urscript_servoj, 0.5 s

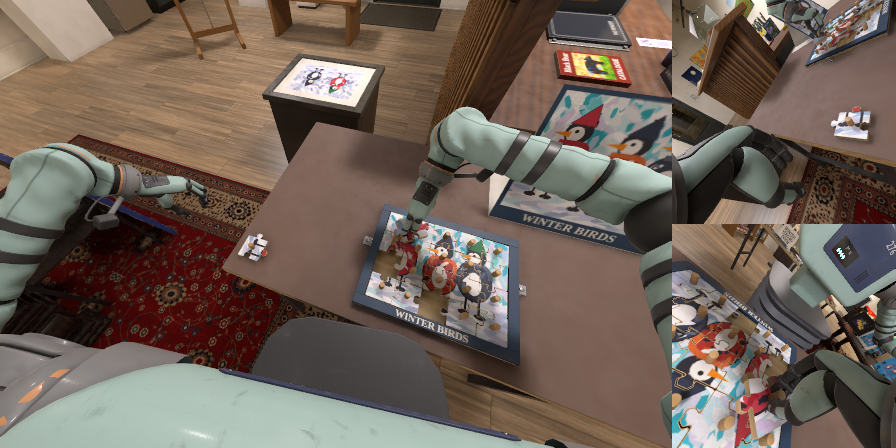R joints 76 45 -69 91 149 -106 -61, 419 -114 75, 0 0 -100, -89 47 0, 5, tips 13 29 104, 20 46 106, 6 46 105. L joints -10 63 26 120 112 -86 -1, 368 388 112, 0 0 -100, -77 64 0, 27, tips 13 -20 104, 20 -59 105, 5 -59 106. Torso joints 220. Camera 144 -5 529, 48 12 -87, 18 -98 -4
servoj([1.3280, 0.7940, -1.2077, 1.5892, 2.5966, -1.8475, -1.0603]) # right
rq_move(240) # right
set_thumb([0.013, 0.029, 0.104]) # right
set_index([0.020, 0.046, 0.106]) # right
set_middle([0.006, 0.046, 0.105]) # right
servoj([-0.1741, 1.0971, 0.4456, 2.0904, 1.9569, -1.5080, -0.0182]) # left
rq_move(170) # left
set_thumb([0.013, -0.020, 0.104]) # left
set_index([0.020, -0.059, 0.105]) # left
set_middle([0.005, -0.059, 0.106]) # left
set_torso([0.220])

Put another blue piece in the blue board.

servoj([1.4237, 0.6240, -1.3189, 1.6686, 2.7092, -2.1356, -1.2147]) # right
rq_move(255) # right
set_thumb([0.014, 0.037, 0.102]) # right
set_index([0.019, 0.042, 0.104]) # right
set_middle([0.005, 0.041, 0.103]) # right
rq_move(169) # left
set_middle([0.005, -0.059, 0.105]) # left
